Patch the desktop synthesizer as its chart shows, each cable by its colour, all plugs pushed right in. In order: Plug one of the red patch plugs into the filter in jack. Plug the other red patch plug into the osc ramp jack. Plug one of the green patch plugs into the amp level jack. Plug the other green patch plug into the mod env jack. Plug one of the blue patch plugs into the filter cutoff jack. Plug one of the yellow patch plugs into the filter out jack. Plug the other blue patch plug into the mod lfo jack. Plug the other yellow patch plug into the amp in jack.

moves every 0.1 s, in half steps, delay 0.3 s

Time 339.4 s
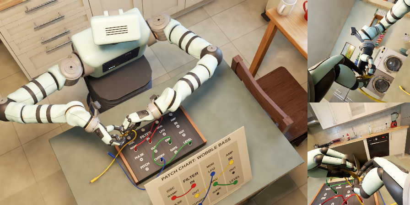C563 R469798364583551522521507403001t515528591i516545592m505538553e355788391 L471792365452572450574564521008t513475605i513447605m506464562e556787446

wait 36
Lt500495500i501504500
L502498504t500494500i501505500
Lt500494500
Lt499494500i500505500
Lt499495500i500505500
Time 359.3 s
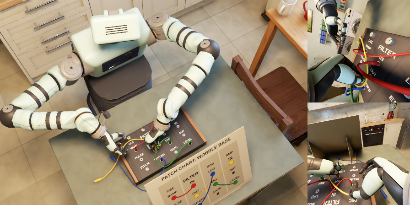C563 R469820364574564522514518403015t514520590i514559592m505537562e359793386 L497831363520592466585500553000t509467605i513453606m505463555e552778447

R466512489521518527500t500499500 L500494504t501510500i499492500m500499503
R466516489523520527500 L498490508t501508500i500497500m500500502
R468518489521520525500 L495484512502500500500m500500502
R470520491521518525500i500500499 L493470516t500504500
R472522491521518527500 L491458522m500500501
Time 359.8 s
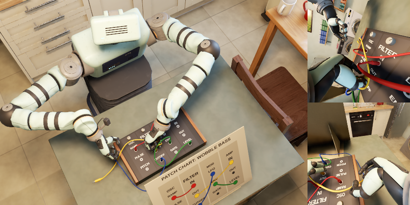C563 R460823360564573524494535407011t514523590i514556592m505537562e360791386 L497831363521592466585500553010t513476604i513444605m505463560e552778447

R474528491521518527500 L491452526t499500500
R480532493521518525500 L493450524498504502500t500497500
R486528495515514519500 L501448524498510506500t500497500
R492522498509510512500 L513446525498516510500
R496512500504506508500 L521452525497524514500
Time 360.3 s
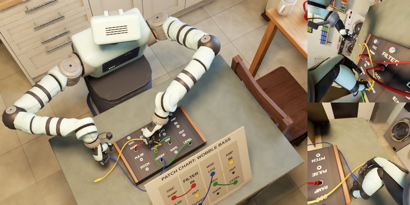C563 R451830357550581530468549419012t514522590i514557591m505537562e365790383 L495822367521592467585500553016t513481604i513443605m505463562e552773450

L523458525497530516500
L525462525497530518500
L527464525495532518500
L527466525495532518500
L527468527495532518500
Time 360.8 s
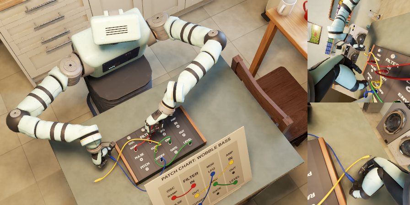C563 R449836356544584533456552427012t514522590i514557591m505537562e368791380 L498810373505592462593510536013t513479604i513443605m505463562e559775456

L529468527495532520500
L529468527497530520500
L529470527497530518500
L527470527495530516500
L521474523497522512500
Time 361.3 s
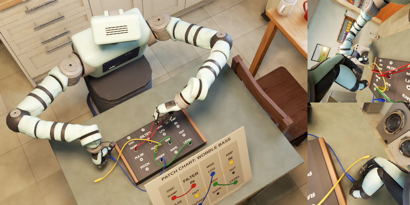C563 R449836356544584533456552427012t514522590i514557591m505537562e368791380 L504800380478589460596527507013t513479604i513443605m505463562e567784460

L515480517500514508500
L508488510
L504496506500502502500
hold
hold
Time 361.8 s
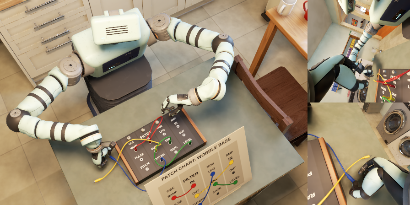C563 R449836356544584533456552427012t514522590i514557591m505537562e368791380 L510793386458584465591539485013t513479604i513443605m505463562e568788461

hold
hold
L498498502
L498500502
hold
hold
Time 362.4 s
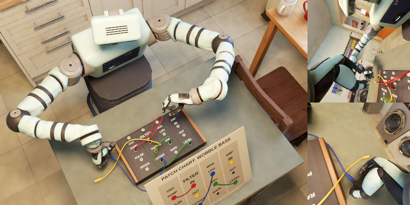C563 R449836356544584533456552427012t514522590i514557591m505537562e368791380 L511793386457583466590540484013t513479604i513443605m505463562e569788461

hold
R502506504
R506516504502500500500
R508522504
R508524506
R508520508
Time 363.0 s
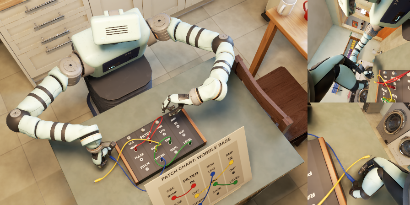C563 R449837356544584533456552427012t514522590i514557591m505537562e368791380 L510793386457583466590540484013t513479604i513443605m505463562e569788461

R508512508
R506508506
R504506506
hold
hold
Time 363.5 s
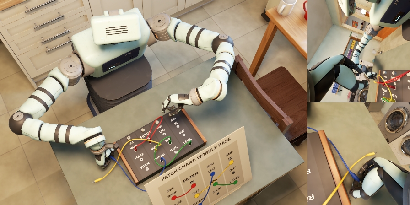C563 R451843357544583534456553427012t514522590i514557591m505537562e370794379 L510793386457583466590540484013t513479604i513443605m505463562e569788461

hold
Rt500505500i500496500
hold
Ri501496500
Ri501495500
hold
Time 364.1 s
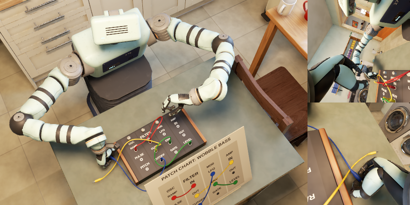C563 R452844358544583534456553427010t514524590i515555591m505537562e370794378 L510793386457583466590540484013t513479604i513443605m505463562e569788461

Rt500501500i500496500
Rt500502500i500495500
hold
Rt500500499i500498499
Rt501503498i501497498m500500498
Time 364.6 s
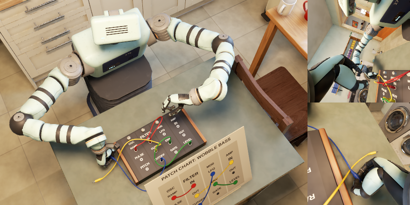C563 R452844358544583534456553427003t514527590i515549591m505537562e370794378 L510793386457583466590540484013t513479604i513443605m505463562e569788461

Rt501503499i501497499m500500497
Rt500501501i500499501m500500501
Rt500503501i500498501
Rt500504501i499502501
hold
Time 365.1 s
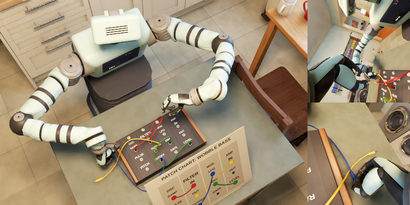C563 R452844358544583534456553427000t515530589i516544590m506537560e370794378 L510793386457583466590540484013t513479604i513443605m505463562e569788461

Rt500504500
Rt500499500i500499500
Rt500501499i501496499m500500499
Rt500502498i501495498m500500497
hold
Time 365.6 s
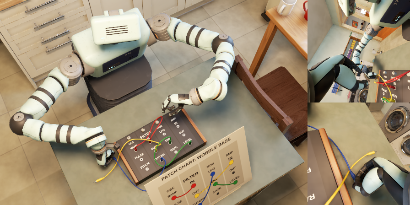C563 R452844358544583534456553427000t515534590i516546592m506537562e370794378 L510793386457583466590540484013t513479604i513443605m505463562e569788461

Rt500503499m500500497
Rm500500497
hold
Rt500502499i500499499
Rt500496500i499505500m500500501
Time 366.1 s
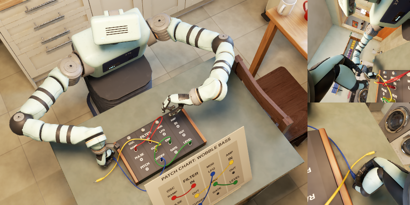C563 R452844358544583534456553427000t515534590i516543591m506537559e370794378 L511793386457583466590540484013t513479604i513443605m505463562e569788461

Rt500490501i498511500m500500504
Rt500488502i498512501
Rm500499503
Rt500495500m500500502
Ri500502500
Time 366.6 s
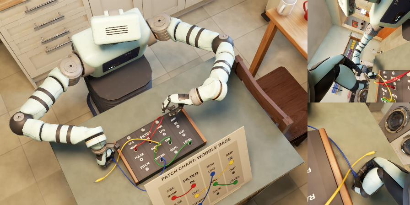C563 R452844358544583534456553427002t514529590i515550591m506537560e370794378 L510793386457583466590540484013t513479604i513443605m505463562e569788461

hold
hold
hold
hold
hold
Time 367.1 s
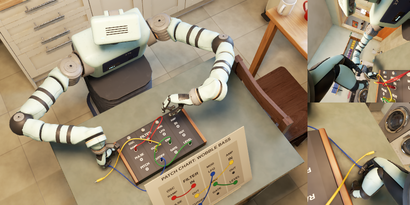C563 R452844358544583534456553427012t514522591i514557592m506537562e370794378 L511793386457583466590540484013t513479604i513443605m505463562e569788461

hold
hold
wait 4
R498490500496498500500
R494480500490496502500
R490474498482496503500
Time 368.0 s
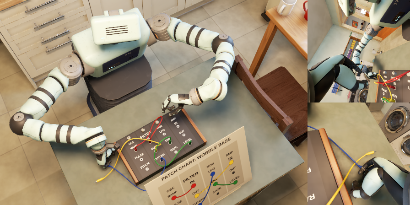C563 R452844358544583534456553427013t514522591i514557592m506537562e370794378 L511793386457583466590540484013t513479604i513443605m505463562e569788461

R488474493474494503500
R486482493470492503500
R482490491468492505500
R482496491466492504500
R482502491466492504500
